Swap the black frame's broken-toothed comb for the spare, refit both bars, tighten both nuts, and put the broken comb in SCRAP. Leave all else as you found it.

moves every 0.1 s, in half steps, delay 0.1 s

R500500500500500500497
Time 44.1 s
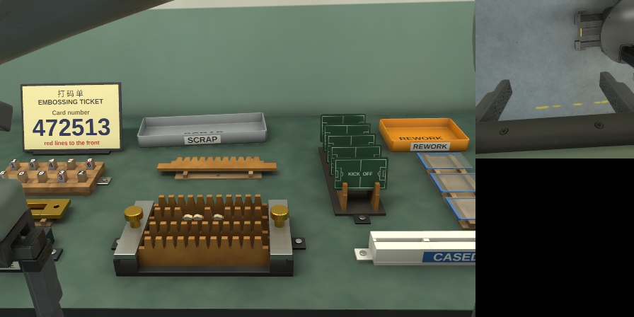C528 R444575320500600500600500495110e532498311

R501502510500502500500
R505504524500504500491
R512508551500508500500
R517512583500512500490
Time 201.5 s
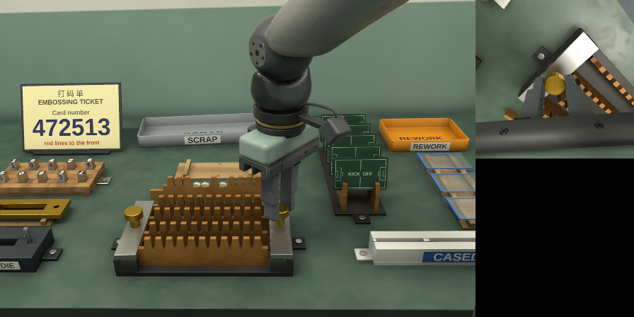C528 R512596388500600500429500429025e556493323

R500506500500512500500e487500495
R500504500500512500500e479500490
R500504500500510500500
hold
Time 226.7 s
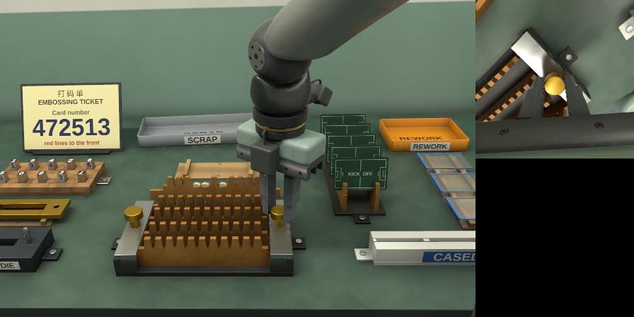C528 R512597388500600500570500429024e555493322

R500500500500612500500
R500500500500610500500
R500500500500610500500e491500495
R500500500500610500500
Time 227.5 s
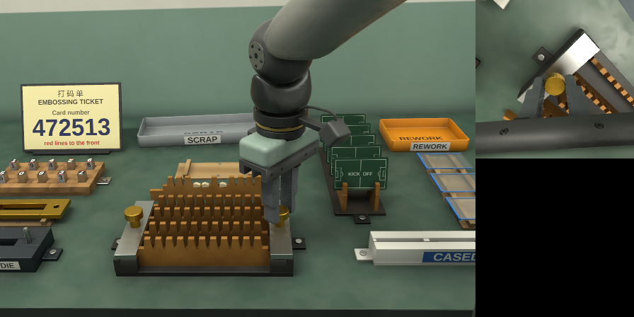C528 R512597388500600500426500432025e553493321

R500500500500508500500
hold
R500500500500502500515
hold
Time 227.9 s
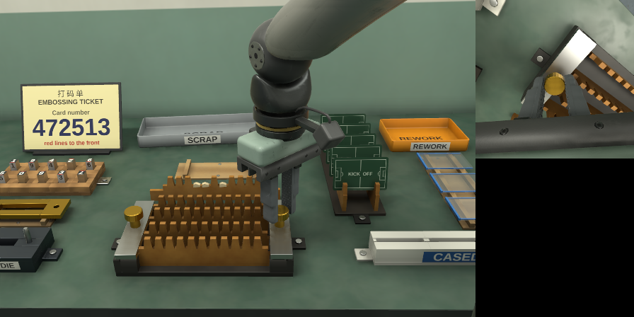C528 R512597388500600500423500437025e553493321

hold
R500500500500502500500
hold
hold
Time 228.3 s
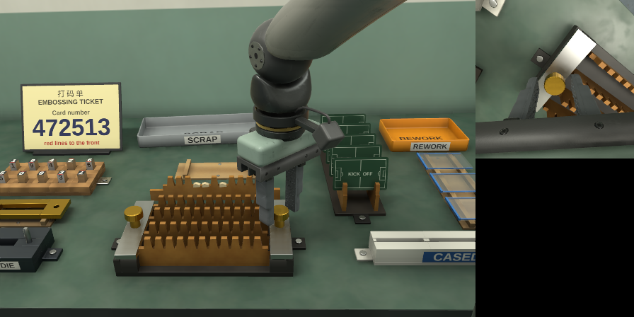C528 R512597388500600500422500438040e553493321

R500486500
R498472502500498500500
R491470513500490500500
R479478529500478500494
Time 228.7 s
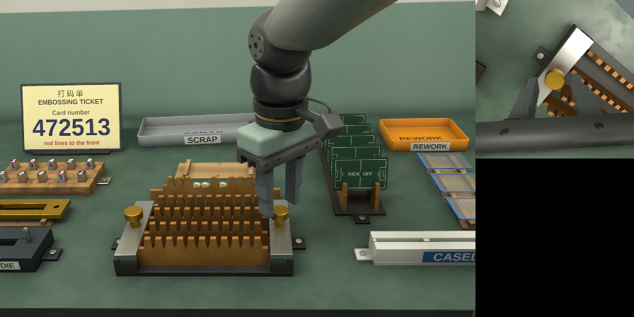C528 R511593389500600500423500436040e554493320

R460490553500460500500e451514534
R444502575500444500495
R431508588500434500500
R430508594500432500496
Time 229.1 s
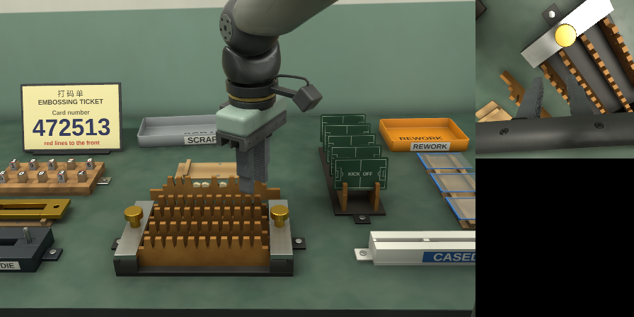C528 R502591402500600500449500414029e545496328

R437508586500436500500
R447508570500446502500
R467512544500466502500
R482516522502484500500
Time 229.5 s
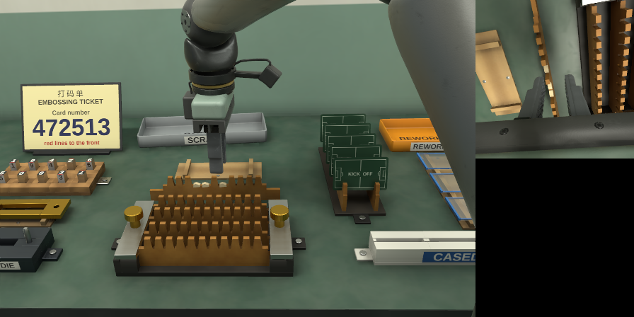C528 R489593419500600499490499400025e532506343

R493510509502494500500
hold
R502500500500500502500
hold
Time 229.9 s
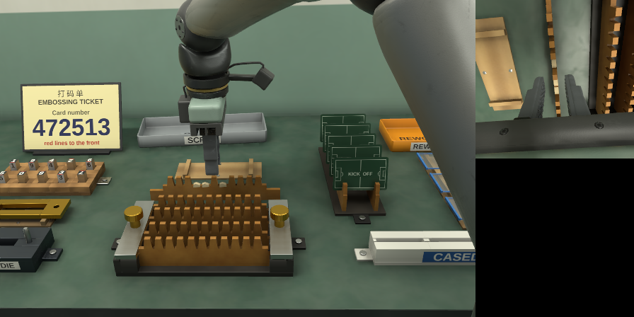C528 R487595421501600500495500400025e530508346

hold
R500518500
R500536500
R500542502
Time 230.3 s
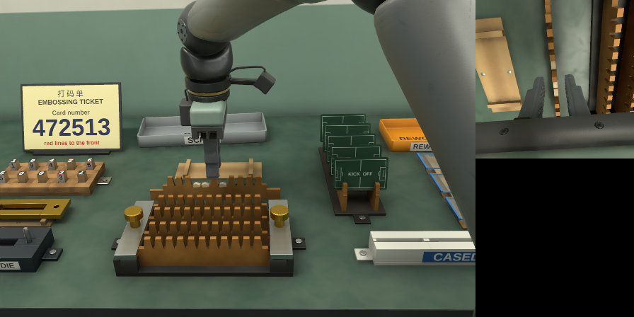C528 R487598421500600500495500400025e530508347

R500536500
R500522500
R500506500
hold
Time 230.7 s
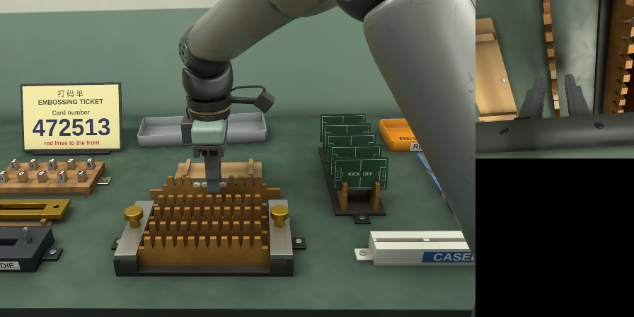C528 R487604421500600500495500400025e528510348

R500500500500500500475
hold
hold
hold
hold
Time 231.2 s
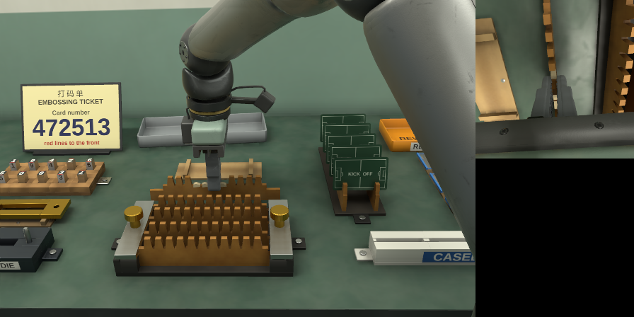C528 R487604421500600500495500400005e528510348

hold
R500484500
R500466500
R500446504502500500500
R499438512504500500500
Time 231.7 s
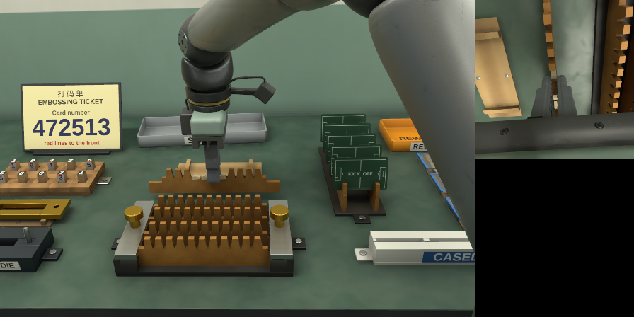C528 R487599421500600500495500400005e529509347

R494452539512498499500
R492474571522498500500
R488492604534498498500
R486496626542496499500
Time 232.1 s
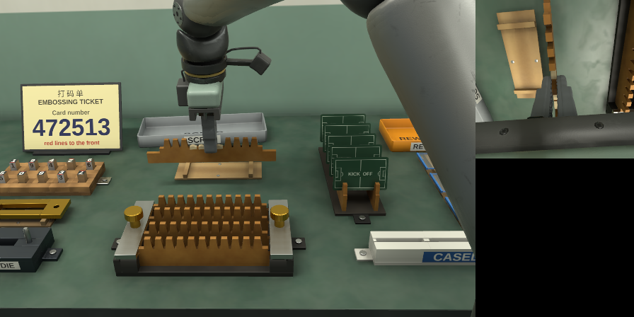C528 R486590432500599512496512401005e529509348

R483498635544496499500
R485496638546496499500
R483496637546494499500
R483496633544494501500
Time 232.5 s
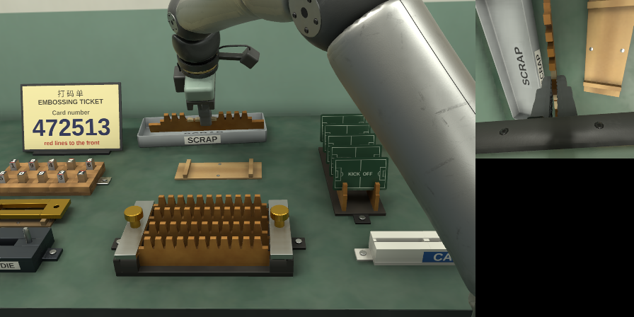C528 R483589462501590543499543410005e523517355

R485498614540496502500
R488504590532498500500
R492514555520498500500
R497524527510498501500
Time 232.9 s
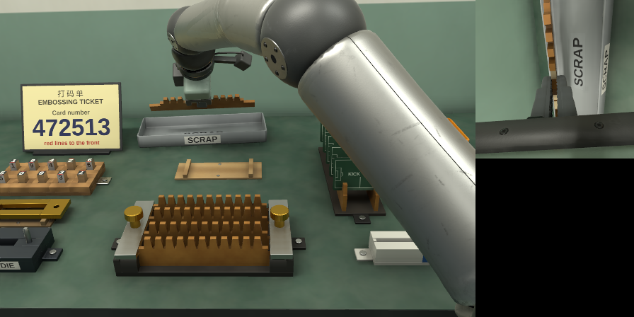C528 R480590484499576565501565424005e517528364

R499518508
hold
hold
hold
R500514502
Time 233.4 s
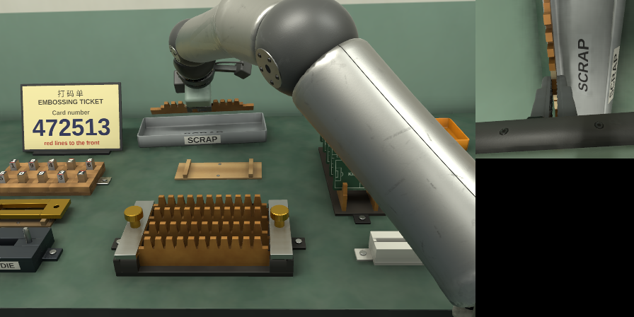C528 R480593486499574567501567426005e516531365

R498528504
R498542504
R498546502
R500536500
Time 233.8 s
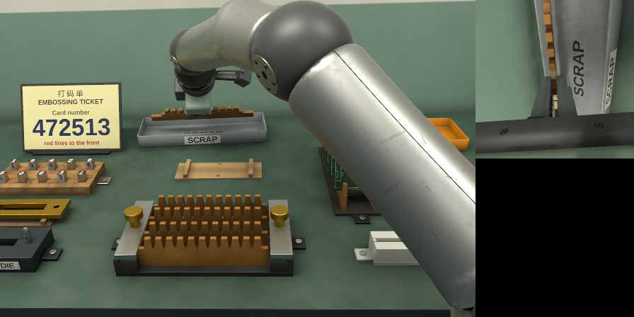C528 R479598487499574567501567426005e514533366

R500524500
R500510500
R500502500500500500513
hold
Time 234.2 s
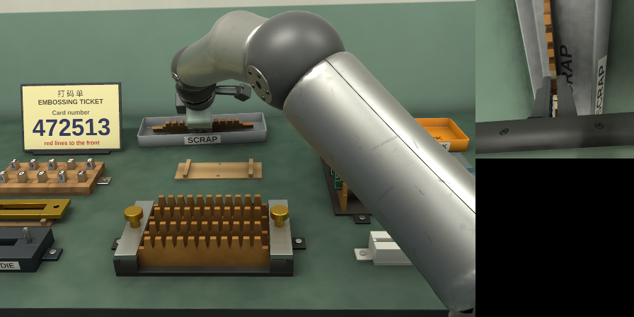C528 R479604487499574567501567426006e513535367

R500500500
hold
hold
hold
